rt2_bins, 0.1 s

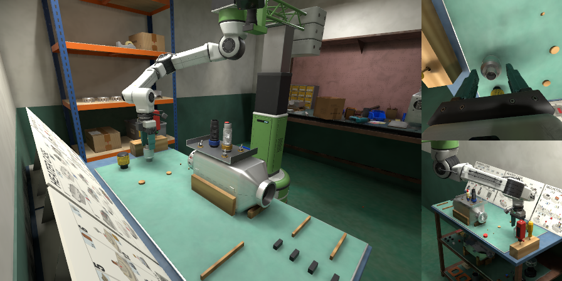R 745 -128 92, 0 0 -100, 0 100 0, 62. Base. Camera 1141 735 407, -65 -70 -30, -74 67 2

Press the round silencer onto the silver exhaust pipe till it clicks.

0 127 128 120 128 128 128 87 128 128 128
